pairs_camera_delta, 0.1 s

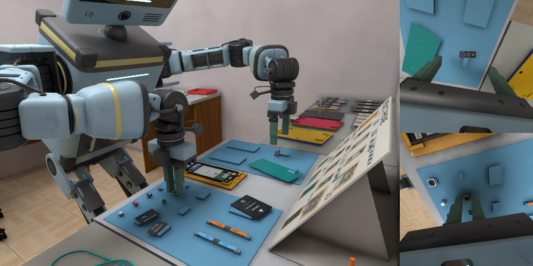R -61 138 638, 5 95 30, 82 14 -56, 19. L 258 9 835, 5 95 31, 58 -28 77, 100. Base. Camera 1098, -5 -95 -31

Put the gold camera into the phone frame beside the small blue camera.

R: rotation rx=+0.0 ry=-0.5 rz=-0.2 grip=-10 | L: position x=+0 y=+0 z=+0 rotation rx=-0.1 ry=+0.0 rz=-0.1
